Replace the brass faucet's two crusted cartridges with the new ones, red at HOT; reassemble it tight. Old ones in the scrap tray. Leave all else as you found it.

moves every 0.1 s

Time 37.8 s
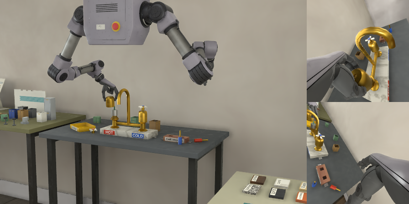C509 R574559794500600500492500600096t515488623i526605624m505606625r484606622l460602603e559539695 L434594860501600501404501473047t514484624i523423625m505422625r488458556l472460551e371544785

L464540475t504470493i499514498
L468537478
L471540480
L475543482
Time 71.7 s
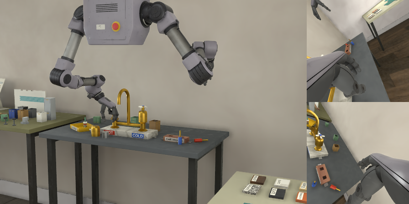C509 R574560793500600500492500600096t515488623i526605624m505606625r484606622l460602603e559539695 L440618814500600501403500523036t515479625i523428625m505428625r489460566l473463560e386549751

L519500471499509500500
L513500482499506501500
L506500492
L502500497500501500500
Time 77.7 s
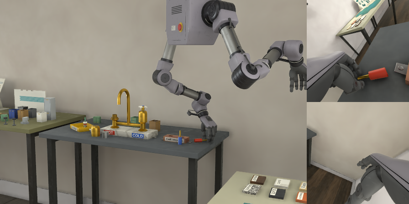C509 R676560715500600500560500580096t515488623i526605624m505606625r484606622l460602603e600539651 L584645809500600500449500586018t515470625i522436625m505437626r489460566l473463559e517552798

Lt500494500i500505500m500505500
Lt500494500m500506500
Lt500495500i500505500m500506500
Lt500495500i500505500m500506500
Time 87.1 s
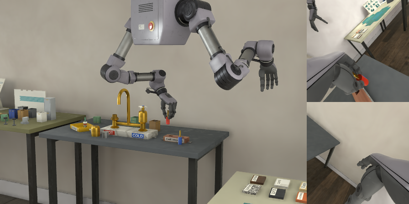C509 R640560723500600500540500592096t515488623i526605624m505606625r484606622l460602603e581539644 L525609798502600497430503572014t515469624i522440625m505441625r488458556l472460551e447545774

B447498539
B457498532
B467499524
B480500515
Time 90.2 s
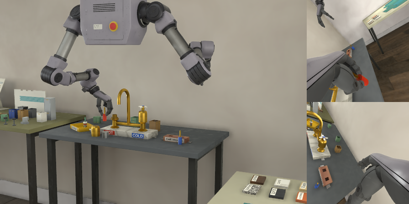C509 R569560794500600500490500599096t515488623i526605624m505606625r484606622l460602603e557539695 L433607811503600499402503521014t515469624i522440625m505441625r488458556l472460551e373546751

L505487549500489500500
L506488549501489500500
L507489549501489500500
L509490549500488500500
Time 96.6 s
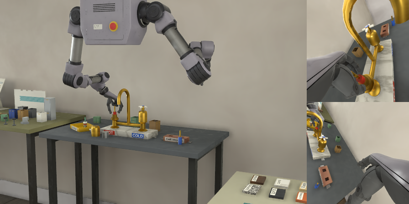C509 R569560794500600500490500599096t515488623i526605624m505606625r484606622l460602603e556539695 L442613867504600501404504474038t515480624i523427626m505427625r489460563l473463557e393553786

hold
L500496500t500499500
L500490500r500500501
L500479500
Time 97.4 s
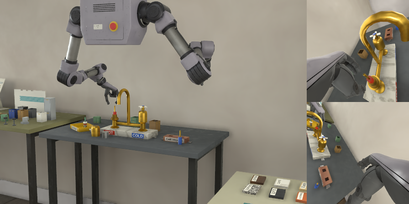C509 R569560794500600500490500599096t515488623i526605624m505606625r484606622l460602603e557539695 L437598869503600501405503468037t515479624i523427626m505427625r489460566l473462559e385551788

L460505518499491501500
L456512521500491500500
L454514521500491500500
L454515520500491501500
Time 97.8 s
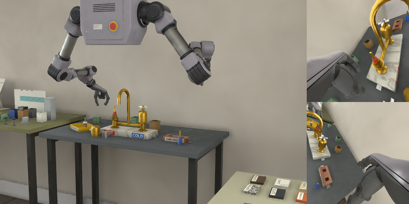C509 R569560794500600500490500599096t515488623i526605624m505606625r484606622l460602603e557539695 L417603878502600500411502455037t515479624i523427626m505427625r489460566l473462559e371544792

L454516521500491501500
L455515520500491501500
L455515521500491501500
L460520519500491501500
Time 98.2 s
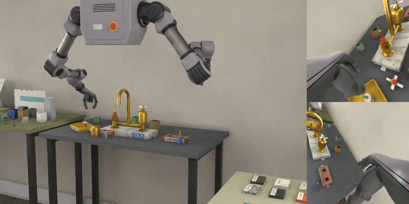C509 R569560794500600500490500599096t515488623i526605624m505606625r484606622l460602603e557539695 L397610887501600500417501444037t515479624i523427626m505427625r489460566l473462559e365538798

L470528515500491501500
L481530508500493501500
L493524503500496501500
L499514500
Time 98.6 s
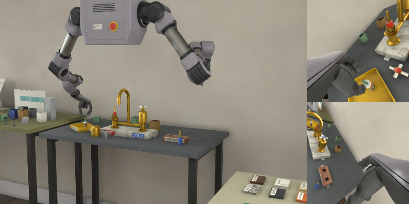C509 R569560794500600500490500599096t515488623i526605624m505606625r484606622l460602603e556539695 L391621890501600500423500437037t515479624i523427626m505427625r489460566l473462559e370539803

L501506500
hold
hold
hold
L499506500
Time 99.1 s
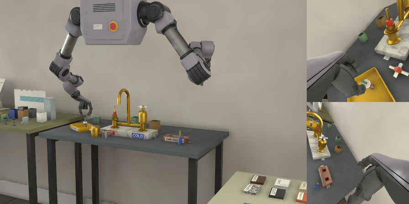C509 R569560794500600500490500599096t515488623i526605624m505606625r484606622l460602603e556539695 L391622890500600500423500437037t515479624i523427626m505427625r489460566l473462559e371539803

L499513501
L500521502
L500526501
L500523500
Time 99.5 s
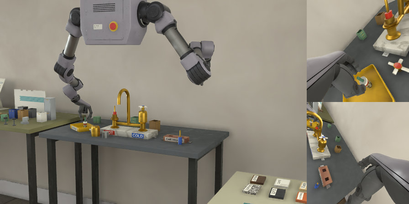C509 R569560794500600500490500599096t515488623i526605624m505606625r484606622l460602603e556539695 L390630891500600500423500437037t515479624i523427626m505427625r489460566l473462559e377540809

L500516500
L500509500
hold
hold
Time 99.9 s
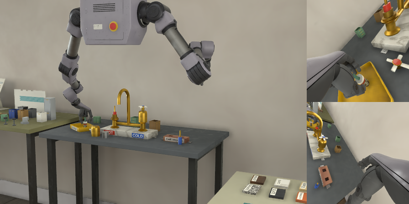C509 R569560794500600500490500599096t515488623i526605624m505606625r484606622l460602603e556539695 L390635890500600500422500437037t515479624i523427626m505427625r489460566l473462559e381540813

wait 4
L499500500
hold
hold
hold
Lt500497500i500504500m500503500
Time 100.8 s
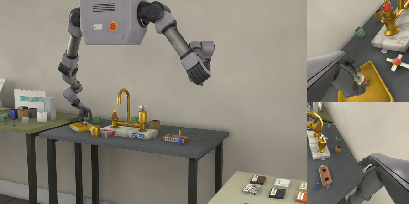C509 R569560794500600500490500599096t515488623i526605624m505606625r484606622l460602603e556539695 L390635890500600500423500437037t515479624i523427626m505427625r489460566l473462559e381540813

Lt500495500i499506500m500505500
hold
Lt500496500i499506500m500505500
Lt500497500i499506500m500505500
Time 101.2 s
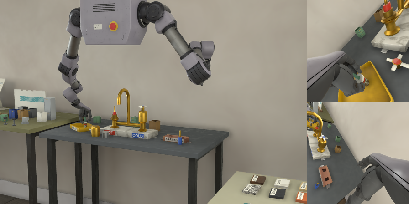C509 R569560794500600500490500599096t515488623i526605624m505606625r484606622l460602603e556539695 L390635890500600500423500437025t515474624i522435626m505433625r489460566l473462559e381540813

Lt500497500i499506500m500505500
Lt500496500i499506500m500505500
Lt500501500i500501499m500505500
Lm500505500
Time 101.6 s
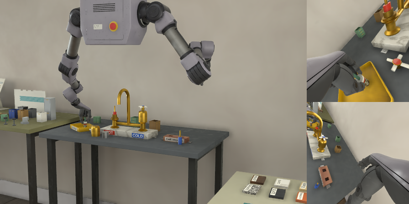C509 R569560794500600500490500599096t515488623i526605624m505606625r484606622l460602603e556539695 L390634891500600500423500437021t515474625i522438626m505439626r489460566l473462559e381540813

Lt501495499i500505499m500501499
Lt501489498i499507499m500501499r500500498l500500499
Lt501488498r500500497l500500497
L500496500m500503499
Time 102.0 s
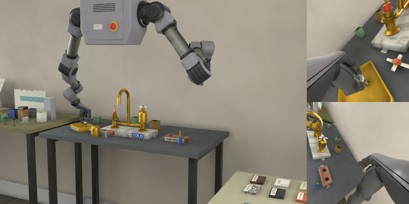C509 R569560794500600500490500599096t515488623i526605624m505606625r484606622l460602603e556539695 L390634890500600500423500437019t515472625i522439626m505438625r489460564l473462557e381540813

L500490500r500500497
L500483500i499507498r500500497l500500498
L499477500l500500498
L500472500500501500500r500500497l500500498
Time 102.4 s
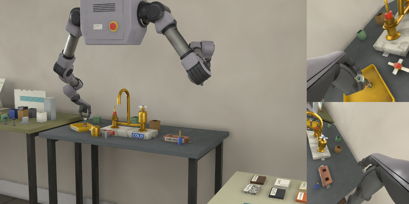C509 R569560794500600500490500599096t515488623i526605624m505606625r484606622l460602603e557539695 L390626890500600500422500437019t515472625i522439626m505438625r489460560l473462555e375540807

L501468500500502500500m500504498l500499498
L506464498500504499500t501489497i499508497r500499497l500499498
L513458494500507499500t501488497i499509497l500499498
L522458489500509500500l500499498
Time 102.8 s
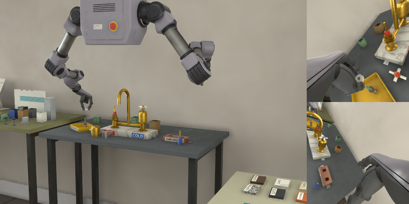C509 R569560794500600500490500599096t515488623i526605624m505606625r484606622l460602603e557539695 L394609889500600500418500443019t514472625i522439626m505439625r488459557l473461552e365537801

L532465485500509500500r500499499
L541472481500509499500l500499499
L545478480499509499500
L546482479499508500500r500499499
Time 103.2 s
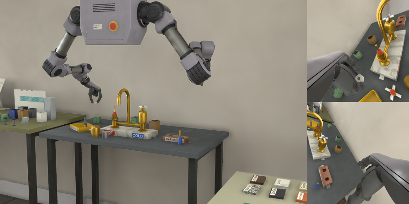C509 R569560794500600500490500599096t515488623i526605624m505606625r484606622l460602603e556539695 L411598881500600500411500455019t514472625i522439626m505439625r488458556l472460551e363538796

L546484479500508500500
L546484479500508499500
L545484480499508499500
L545486480499508500500
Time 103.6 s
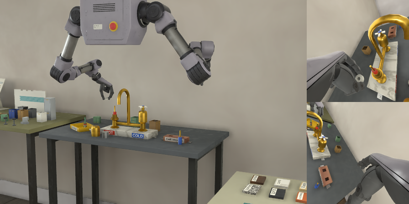C509 R569560794500600500490500599096t515488623i526605624m505606625r484606622l460602603e556539695 L431591872500600500406500465019t514472625i522440626m505439625r488457556l472460551e375546792

L543492481500508500500
L531501486500507500500
L514510493
L503512498500502500500
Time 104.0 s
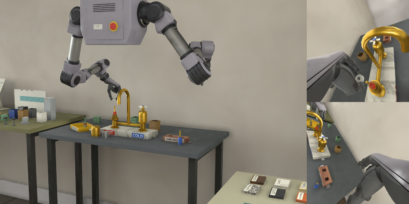C509 R569560794500600500490500599096t515488623i526605624m505606625r484606622l460602603e556539695 L442592867500600500404500473019t514472625i522439626m505439625r488457556l472460551e389552788

L500507500
hold
hold
hold
L501504499
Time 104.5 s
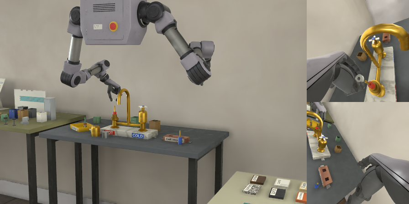C509 R569560794500600500490500599096t515488623i526605624m505606625r484606622l460602603e556539695 L442593867500600500404500474019t514472625i522439626m505439625r488457556l472460551e389552788

L501509499
L501513499
L501514499
L501512499
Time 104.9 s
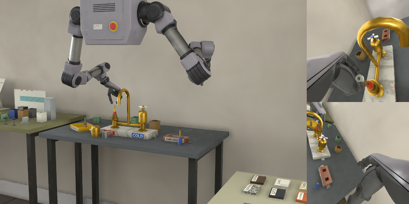C509 R569560794500600500490500599096t515488623i526605624m505606625r484606622l460602603e556539695 L443598866500600500404500474019t514472625i522439626m505439625r488457556l472460551e391553787

L500510500
L500508501t503487497m500503499
L500507500
hold
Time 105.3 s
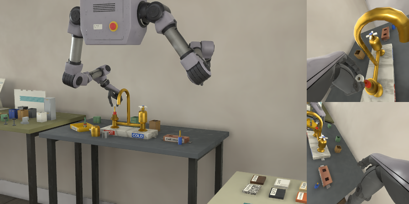C509 R569560794500600500490500599096t515488623i526605624m505606625r484606622l460602603e556539695 L443602866500600500404500474019t515472625i522439626m505439625r488457556l472460551e392553787

hold
L500500500
hold
L500501500
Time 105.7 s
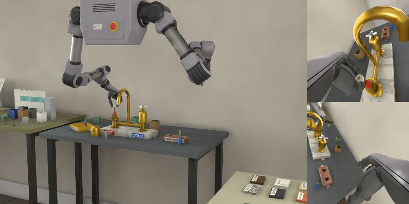C509 R569560794500600500490500599096t515488623i526605624m505606625r484606622l460602603e556539695 L443602866500600500404500474019t515472625i522439626m505439625r488457556l472460551e392553786

L500506500
L500511500
L499515500
L499516500
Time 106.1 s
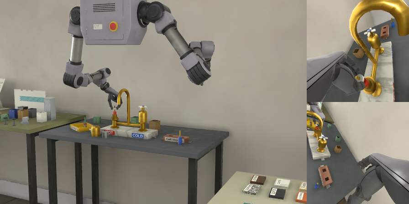C509 R569560794500600500490500599096t515488623i526605624m505606625r484606622l460602603e556539695 L443607866500600500404500474018t515472625i522439626m505439625r488457556l472460551e393553786

L500514500
L500510500t501488497i499509497
L500506500
hold
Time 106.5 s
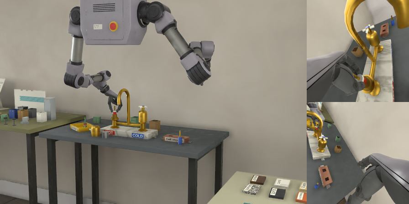C509 R569560794500600500490500599096t515488623i526605624m505606625r484606622l460602603e556539695 L443611866500600500404500474018t515472625i522439626m505439625r488457556l472460551e395554786

hold
Lt501491498i499507498m500502500
Lt500497500i500502500m500501500
Lt500501500i500499500m500500499
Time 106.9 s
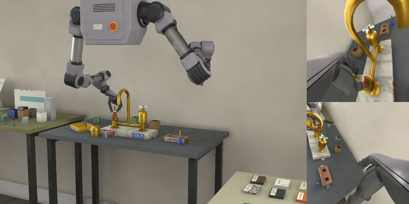C509 R569560794500600500490500599096t515488623i526605624m505606625r484606622l460602603e556539695 L443611866500600500404500474020t514473625i522439626m505438626r488457556l472460551e395554786

Lm500499500
Lt500501500i500499500m500499500
Li500499500m500498500
Lt501503500i500497500m500497500
Lt501506500i501492500m500493500r500501503l500501502
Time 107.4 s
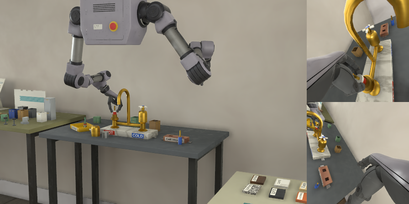C509 R569560794500600500490500599096t515488623i526605624m505606625r484606622l460602603e556539695 L443611866500600500404500474024t514475625i522437626m505436625r488457556l472460551e395554786

Lt500508499i501489499m500490500r500502506l500501504
Lt500509499i501488499m500489500r500503507l500501505
Lt500510500i501489500m500489500r500501506l500501505
Lt500507500i501492500m500492500r500500504l500501504
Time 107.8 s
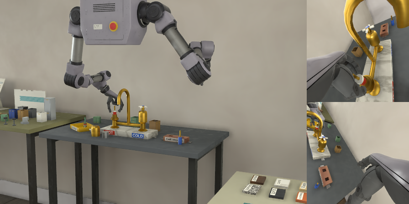C509 R569560794500600500490500599096t515488623i526605624m505606625r484606622l460602603e557539695 L443611866500600500404500474047t515485624i523423625m505423625r489460563l473462556e395554786

Lt500503500r500500503l500501503
hold
L500499500t500499500r500500501
L500493500
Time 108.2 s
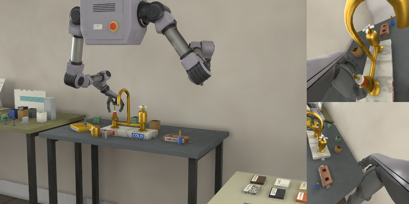C509 R569560794500600500490500599096t515488623i526605624m505606625r484606622l460602603e557539695 L443611866500600500404500474055t515488624i524419625m505419625r489460566l473463559e395554786

L500486500
L500475500
L499468498
L494478488
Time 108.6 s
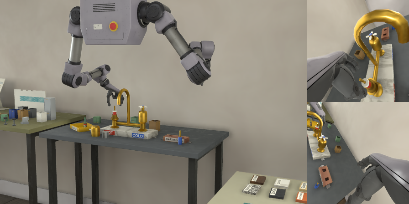C509 R569560794500600500490500599096t515488623i526605624m505606625r484606622l460602603e557539695 L443601866500600501404500474054t515488624i524419625m505419625r489460566l473463559e392553786

L490497475
L487515465
L486526463
L485531463
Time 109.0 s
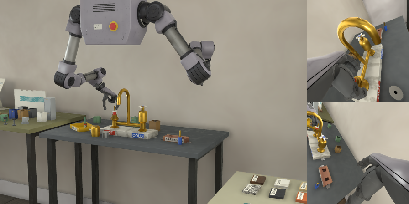C509 R569560794500600500490500599096t515488623i526605624m505606625r484606622l460602603e557539695 L437607851500600500404500474054t515488624i524419625m505419625r489460566l473463559e384553774

L486531464
L487534467
L489539472
L492541481
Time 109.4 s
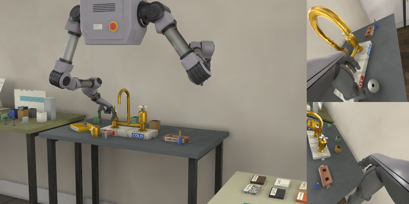C509 R569560794500600500490500599096t515488623i526605624m505606625r484606622l460602603e557539695 L432620839500600500404500474054t515488624i524419625m505419625r489460566l473463559e381551762

L496540489
L498531495
L500519499
L500508500
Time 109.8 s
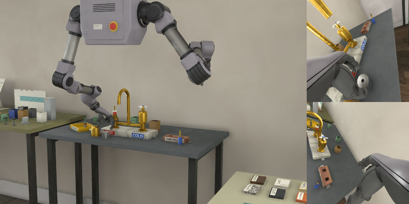C509 R569560794500600500490500599096t515488623i526605624m505606625r484606622l460602603e556539695 L431634836500600500404500474054t515488624i524419625m505419625r489460566l473463559e385553762

hold
hold
hold
L500504501
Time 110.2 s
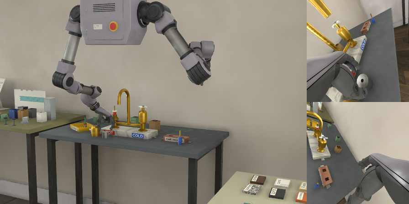C509 R569560794500600500490500599096t515488623i526605624m505606625r484606622l460602603e556539695 L431634836500600500404500474054t515488624i524419625m505419625r489460566l473463559e385553762

L499509500
L499513500
L500516500
L501514501
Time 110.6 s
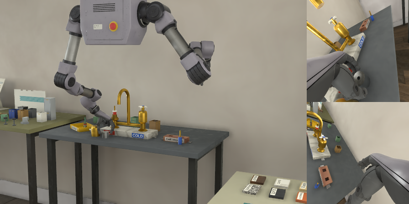C509 R569560794500600500490500599096t515488623i526605624m505606625r484606622l460602603e556539695 L431640836500600500404500474054t515488624i524419625m505419625r489460566l473463559e387553764

L500510500
L499505500
hold
hold
hold
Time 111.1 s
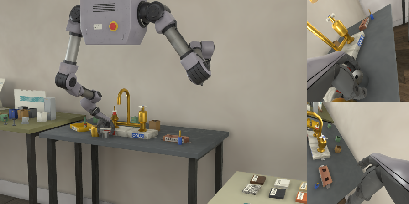C509 R569560794500600500490500599096t515488623i526605624m505606625r484606622l460602603e556539695 L430642836500600500404500474054t515488624i524419625m505419625r489460566l473463559e388554765

Lt500498500i500502500m500502500
Lt500495500i500505500m500505500
Lt500495500
Lt500495500i500505500m500505500
Lt500496500i500505500m500505500
